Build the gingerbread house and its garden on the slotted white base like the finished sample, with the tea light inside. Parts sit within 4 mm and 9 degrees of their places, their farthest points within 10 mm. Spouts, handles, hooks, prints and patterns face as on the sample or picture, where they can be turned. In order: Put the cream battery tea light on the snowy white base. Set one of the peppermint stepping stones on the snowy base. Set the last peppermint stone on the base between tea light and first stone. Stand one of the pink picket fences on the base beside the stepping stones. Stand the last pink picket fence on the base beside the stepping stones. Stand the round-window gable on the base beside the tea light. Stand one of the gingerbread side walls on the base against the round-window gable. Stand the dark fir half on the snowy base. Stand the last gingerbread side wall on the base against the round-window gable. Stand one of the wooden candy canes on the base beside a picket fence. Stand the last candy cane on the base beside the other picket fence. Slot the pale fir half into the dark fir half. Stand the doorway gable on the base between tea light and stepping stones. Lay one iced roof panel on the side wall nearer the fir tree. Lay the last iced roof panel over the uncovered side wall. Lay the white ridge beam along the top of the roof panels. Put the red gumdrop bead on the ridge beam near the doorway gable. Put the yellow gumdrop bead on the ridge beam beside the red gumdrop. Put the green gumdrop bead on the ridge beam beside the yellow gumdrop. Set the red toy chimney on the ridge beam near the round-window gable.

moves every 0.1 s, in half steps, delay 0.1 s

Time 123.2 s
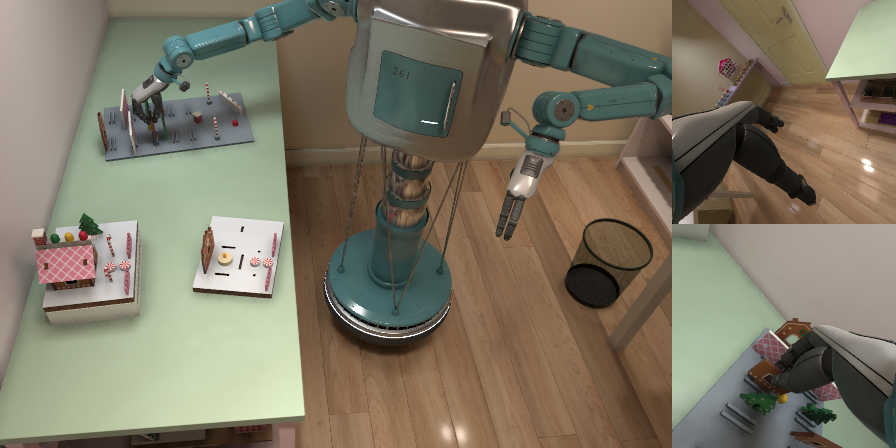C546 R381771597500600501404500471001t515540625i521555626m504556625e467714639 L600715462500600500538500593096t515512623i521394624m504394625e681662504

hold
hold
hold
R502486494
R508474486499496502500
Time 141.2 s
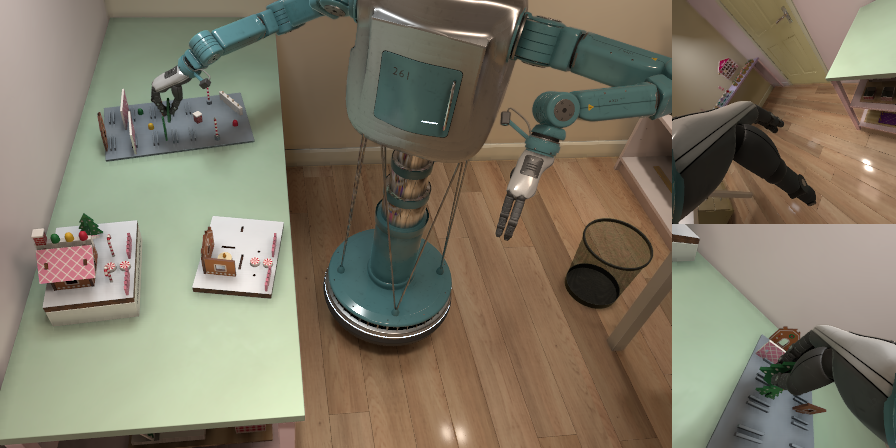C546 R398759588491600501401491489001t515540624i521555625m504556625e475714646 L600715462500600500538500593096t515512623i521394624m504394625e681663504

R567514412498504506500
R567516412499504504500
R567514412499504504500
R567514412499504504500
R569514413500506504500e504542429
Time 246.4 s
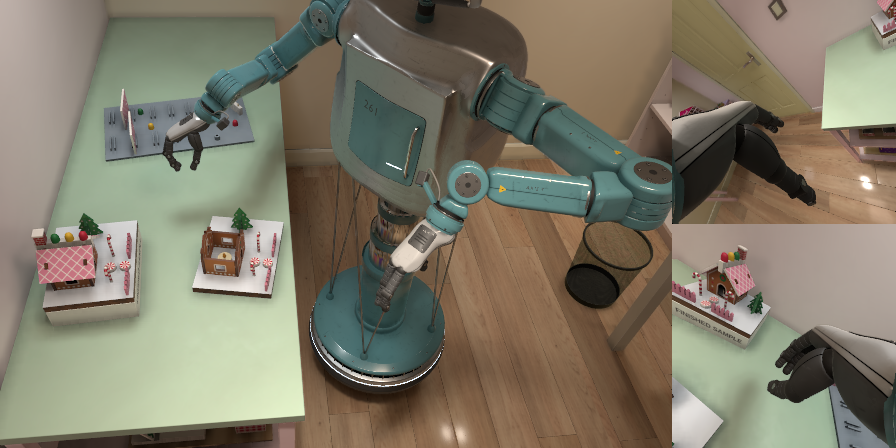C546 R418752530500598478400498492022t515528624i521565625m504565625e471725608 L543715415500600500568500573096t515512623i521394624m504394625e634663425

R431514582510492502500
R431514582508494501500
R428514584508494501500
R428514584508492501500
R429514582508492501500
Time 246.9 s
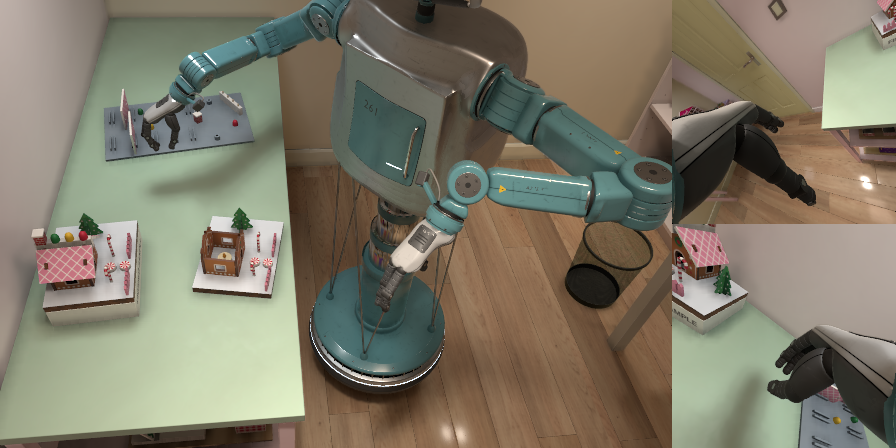C546 R400756552501599486401499485022t515528624i521565625m504565626e469714620 L543715415500600500568500573096t515512623i521394624m504394625e633663425

R431512582509492504500e485462518
R431512582509492504500
R431514582508494501500
R430516580508494501500
R431516578508492501500
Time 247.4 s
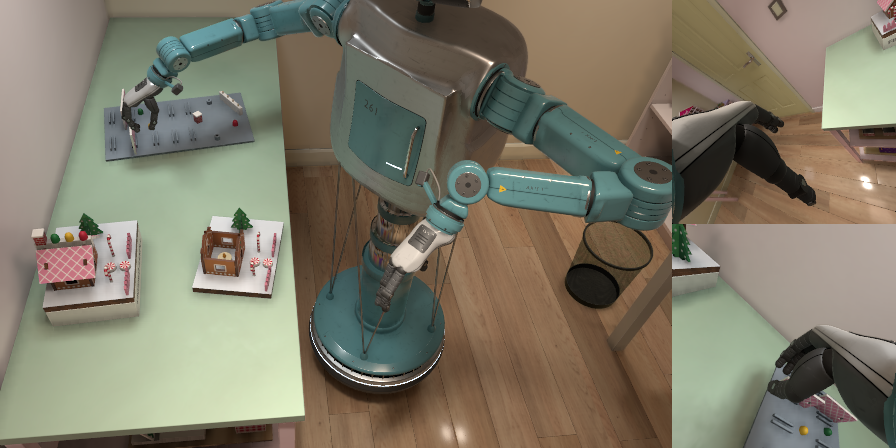C546 R382759574501600493403499477022t515528624i521565625m504565626e465704624 L543715415500600500568500573096t515512623i521394624m504394625e633662425

R439520573508494501500
R447524563507494503500
R467528541506496502500
R484528519
R495518507
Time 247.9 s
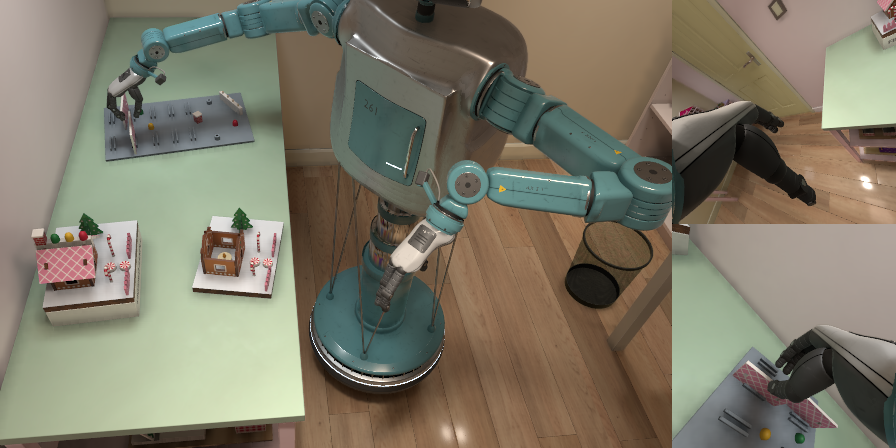C546 R367765592500600499404500472022t515528624i521565625m504565626e457701619 L543715415500600500568500573096t515512623i521394624m504394625e633662425

hold
R500502500
hold
hold
R500514500502500501500
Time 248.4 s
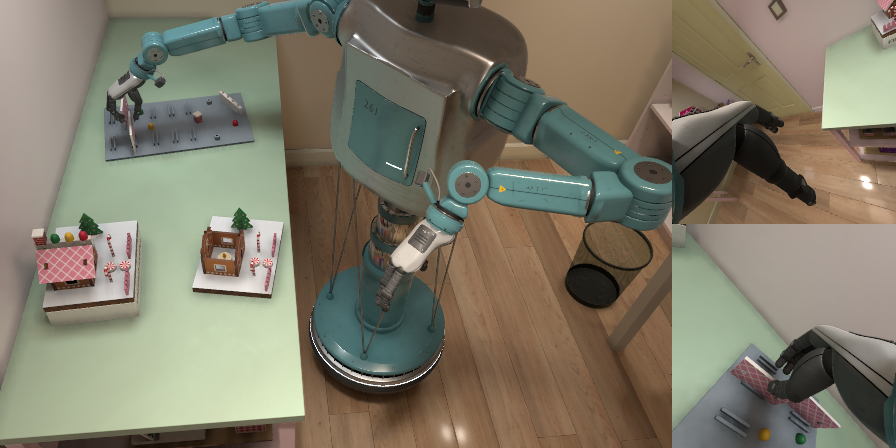C546 R366767593500600499404500472022t515528624i521565625m504565626e457703617 L543715415500600500568500573096t515512623i521394624m504394625e633662425

R500528500
R500542500
R499548502
R500544500
R500532500
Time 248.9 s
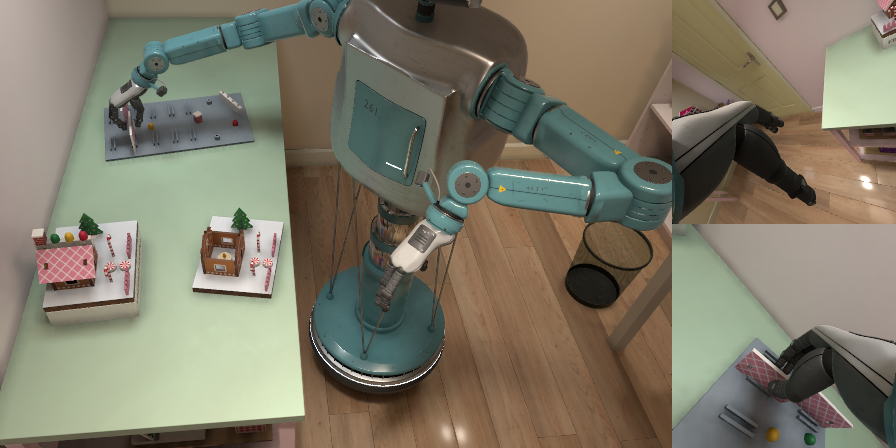C546 R366776593500600500404500472022t515528624i521565625m504565626e457707613 L543715415500600500568500573096t515512623i521394624m504394625e633662425

R500518500
hold
hold
hold
Rt500505500i500495500m500495500
hold
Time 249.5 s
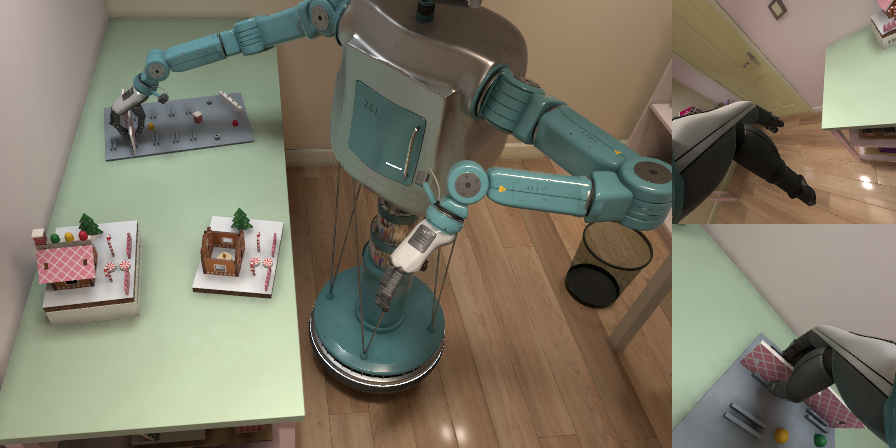C546 R366780593500600500404500472022t515528624i521565625m504565626e456709611 L543715415500600500568500573096t515512623i521394624m504394625e633662425

Rt500505500i500495500m500494500
Rt500505500i500495500m500494500
Rt500504500i500495500m500494500
Rt500505500i500495500m500494500
Rt500505500i500495500m500494500
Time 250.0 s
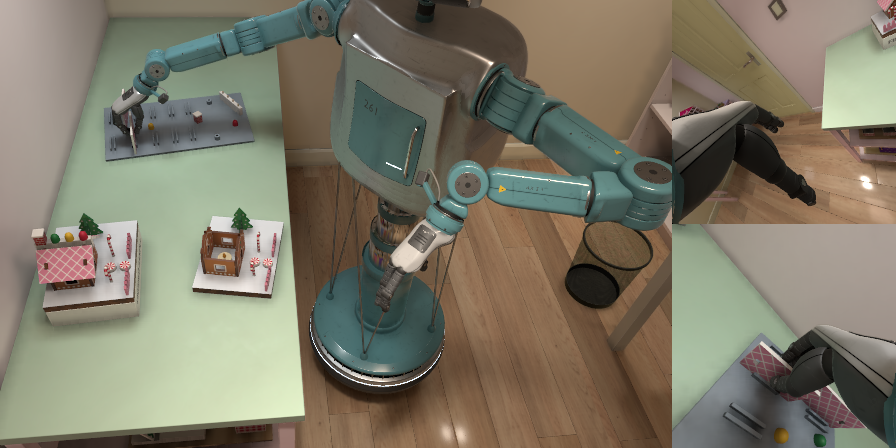C546 R366780593500600500404500472005t515536625i521557626m504556626e456709611 L543715415500600500568500573096t515512623i521394624m504394625e633662425

Rt499500500i500495500m500499499
Rt500503498i500498499m500498498
Rt501509497i499497498m501497498
Rt501514495i499495497m501495498
Ri499494497
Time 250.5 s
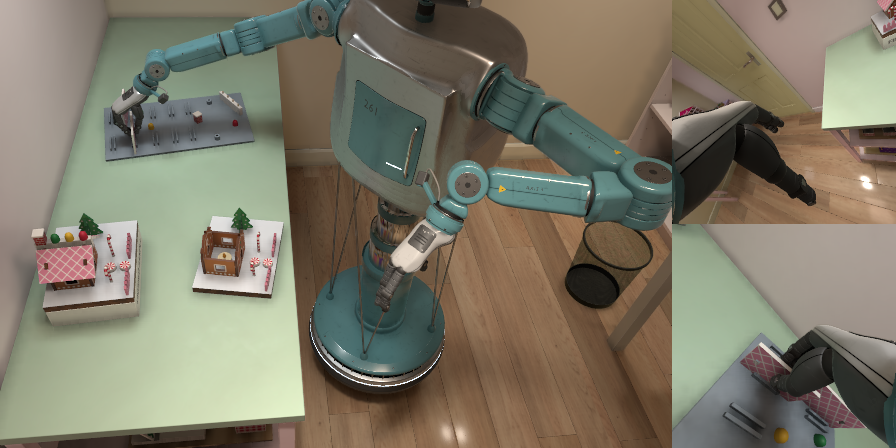C546 R366780593500600500404500472002t515537624i521554625m504554625e456709611 L543715415500600500568500573096t515512623i521394624m504394625e633662425

Rt501512496
Ri500493498
hold
hold
R501484498
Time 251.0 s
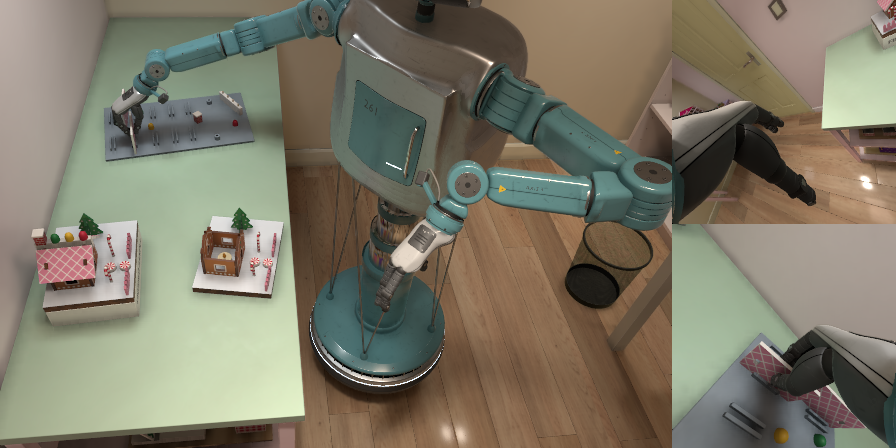C546 R366780593500600500404500472001t515538624i522554625m505554626e456709611 L543715415500600500568500573096t515512623i521394624m504394625e633662425

R500468500
R500462500
R500466500
R500480500
hold
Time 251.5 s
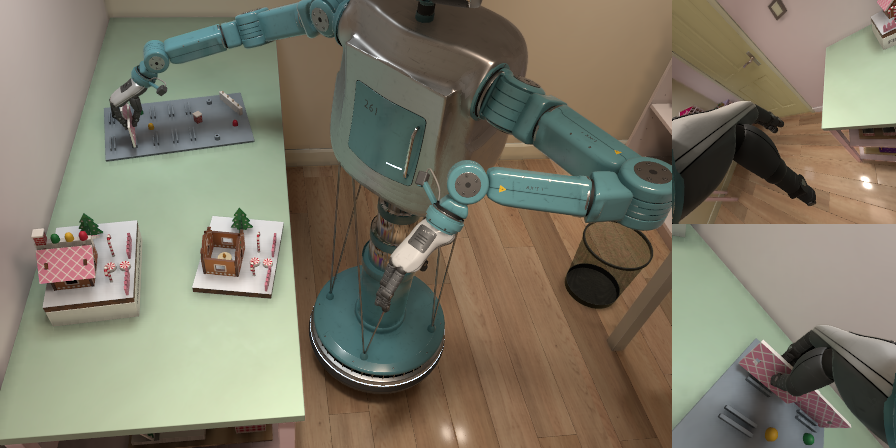C546 R366773593500600500404500472001t516538624i522554625m505554626e457706615 L543715415500600500568500573096t515512623i521394624m504394625e633662425

R500500500
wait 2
R510498487503496497500
R522494472506490496500
R537490454509484495500
R552486439510478491500
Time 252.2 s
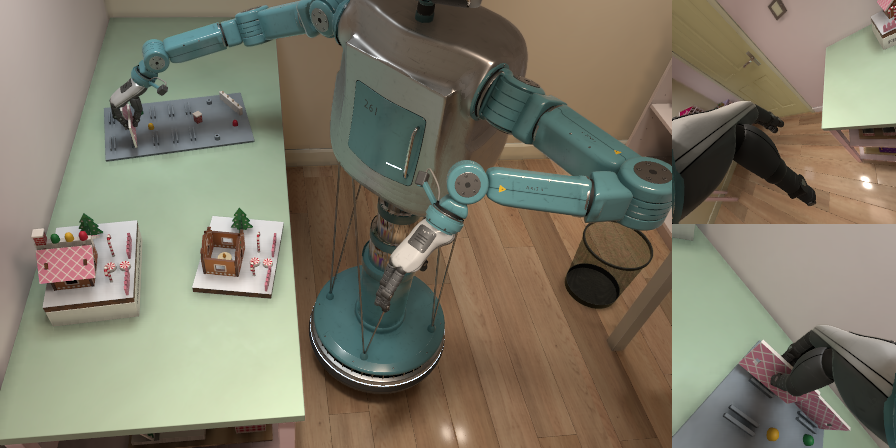C546 R368772590501600502405502469001t516538624i522554625m505554626e457705616 L543715415500600500568500573096t515512623i521394624m504394625e633662425

R562484425513474488500
R566482419513472488500
R568482415513472488500
R570482416515472489500
R570482414515472489500
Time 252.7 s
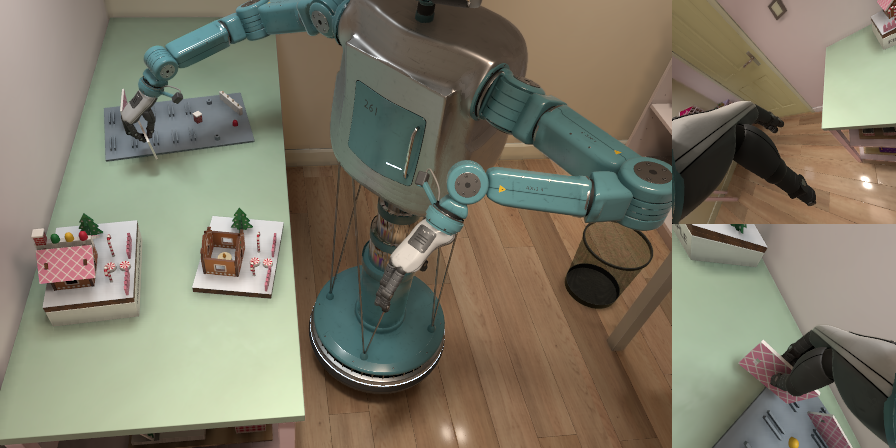C546 R384768571508598515415515449001t516538624i522554625m505554626e457701618 L543715415500600500568500573096t515512623i521394624m504394625e633662425

R568482415514470486500
R568482415514470486500
R570482416514472486500
R570482414513472488500
R570482414513470488500
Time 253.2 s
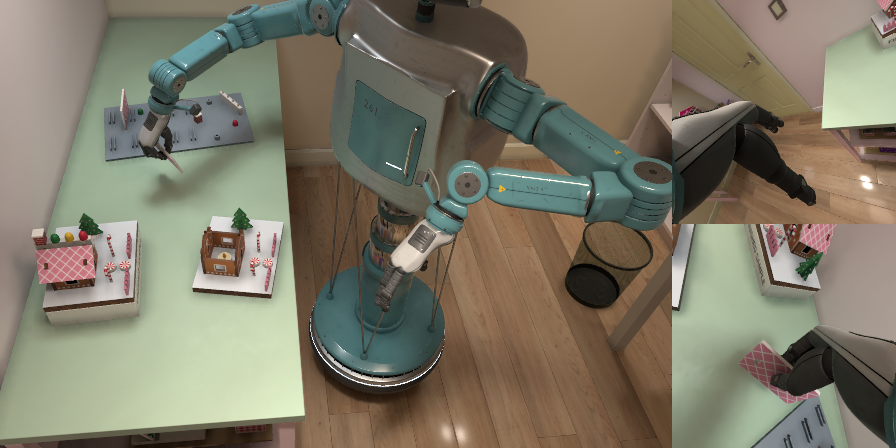C546 R403763549513594532434532432001t516538624i522554625m505554626e452704610 L543715415500600500568500573096t515512623i521394624m504394625e633662425

R570482414515470489500
R570482416516472487500
R570482416516472487500
R570484416513472488500
R570484414513472488500
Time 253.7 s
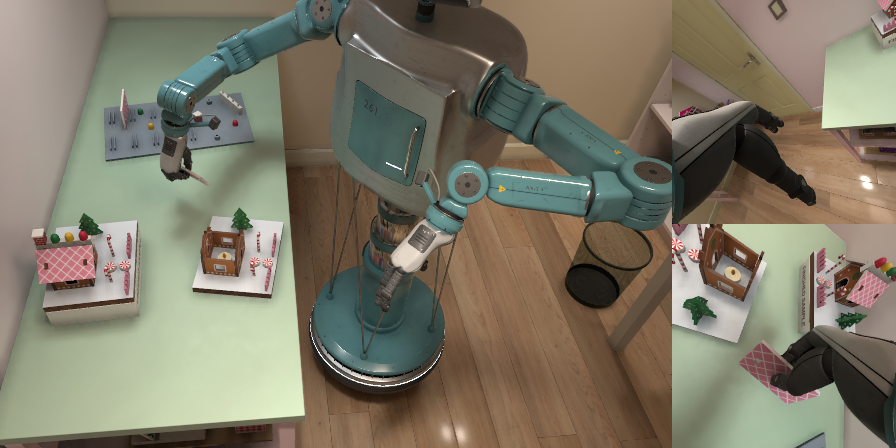C546 R421758527512587548458548423001t516538624i522554625m505554626e448712590 L543715415500600500568500573096t515512623i521394624m504394625e633662425

R570484414515472489500
R572484415516472487500t502511497i499493497e498498396
R572486416514472486500e493478403
R565498422513474488500e492466411
R557516432510476491500e502474419
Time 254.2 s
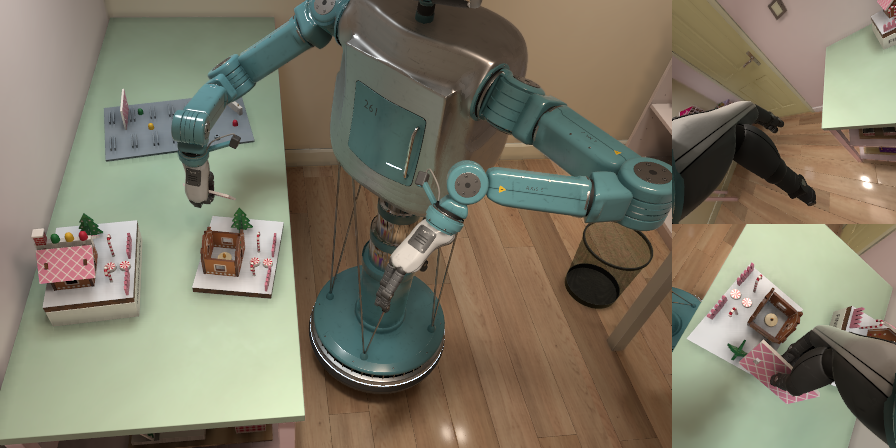C546 R440753504507578562485562423001t516538624i522554625m505554626e447712563 L543715415500600500568500573096t515512623i521394624m504394625e633662425

R542540452507484494500e514496443
R526556472504490495500
R511552489
R501540496
R500522500
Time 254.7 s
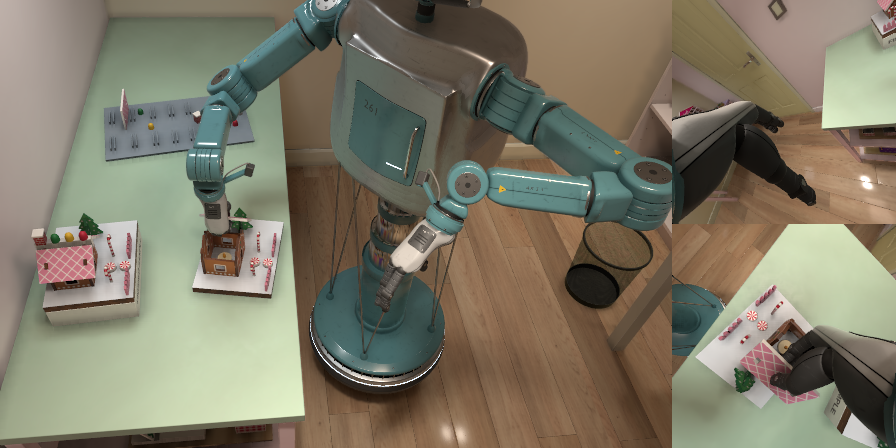C546 R449763493502574568498568426001t516538624i522554625m505554626e450711550 L543715415500600500568500573096t515512623i521394624m504394625e633662425

hold
hold
hold
R497502497501498498500
R496504494503496497500
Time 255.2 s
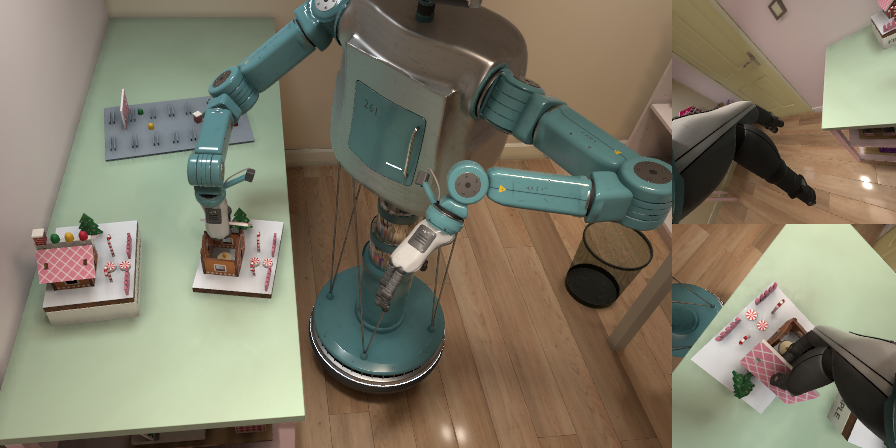C546 R449766493502574567499567426001t516538624i522554625m505554626e450712550 L543715415500600500568500573096t515512623i521394624m504394625e633662425

R497506490
R497508490
R498508493
R500506494
R500506494
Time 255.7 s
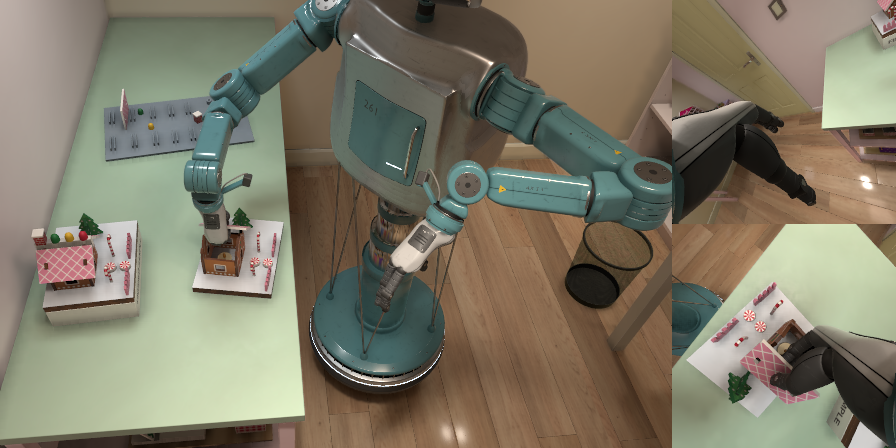C546 R449768491502573568501568427001t516538624i522554625m505554626e451712547 L543715415500600500568500573096t515512623i521394624m504394625e633662425

R500504496
R499502497
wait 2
R501502498
R500504496
R500504496
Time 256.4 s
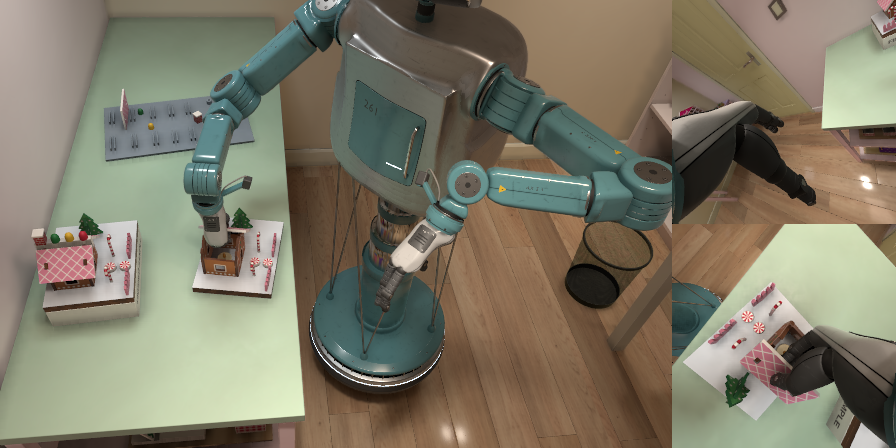C546 R448768490502573568501568427001t516538624i522554625m505554626e452712546 L543715415500600500568500573096t515512623i521394624m504394625e633662425

R500504496
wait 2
Rt500509497i499495498m500497499
R498500499t500503499i500498499m500499499
Rt500499500i500501500m500501500
Rt500499500i500501500m500501500
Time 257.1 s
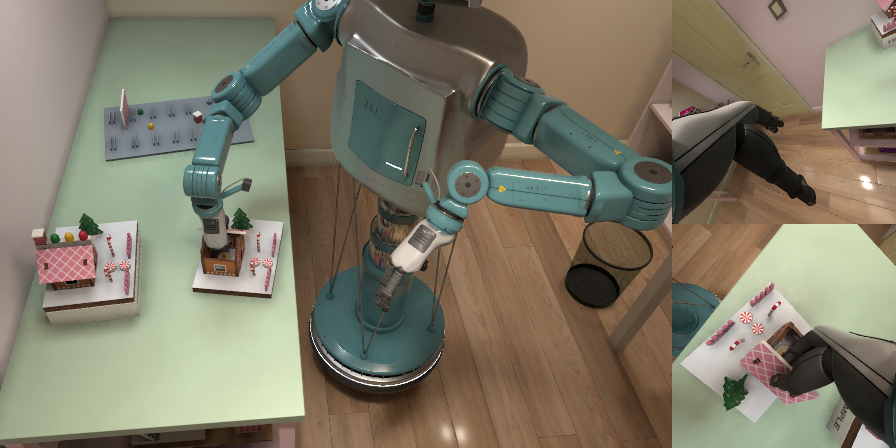C546 R448769489502573568501568427002t516537625i521554625m505554626e452712545 L543715415500600500568500573096t515512623i521394624m504394625e633662425

Rt500498500i500502500m500502500
Rt500498500i500503500m500503500
Rt500495500i500506500m500507500
Rt500494500i500507500m500508500
Ri500506500
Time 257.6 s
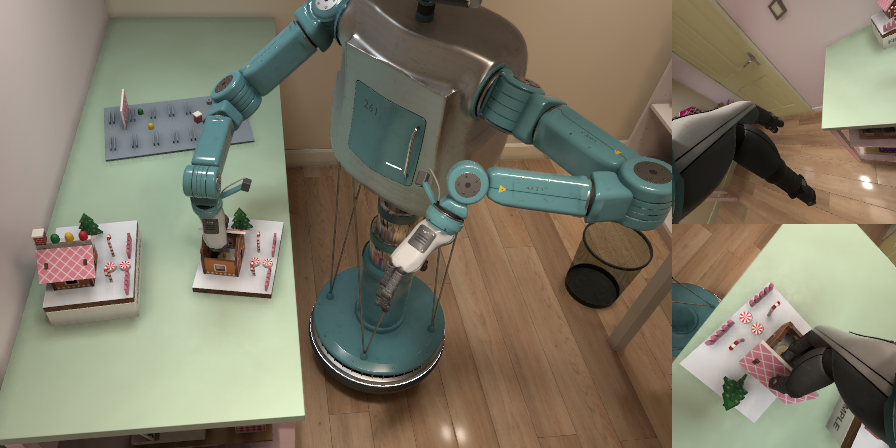C546 R448769489502573568501568427012t516533625i521559625m505560626e452712545 L543715415500600500568500573096t515512623i521394624m504394625e633662425

hold
Rt499500499
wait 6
R500492494
R500484485
R499476476
